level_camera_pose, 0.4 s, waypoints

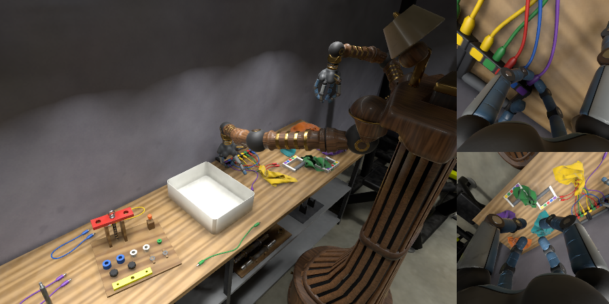R 600 683 1682, 0 100 0, -79 -1 62, 44, tips 0 -32 178, 31 0 179, 0 31 178, -32 0 179. L 64 1149 1631, 10 99 9, 68 0 -74, 163, tips 0 148 155, 15 6 177, 0 -34 132, -13 5 177. Base. Camera 1170, 3 54 84, 100 -5 0
R650671671500600500421499562044t500500500i500500500m500500500r500500500 L516787658510599509568500426163t500500500i500500500m500500500r500500500 B500500500

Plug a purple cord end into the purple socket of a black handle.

R650671671500600501421499562044 L516787657510599510568500427163i485495491r516496490
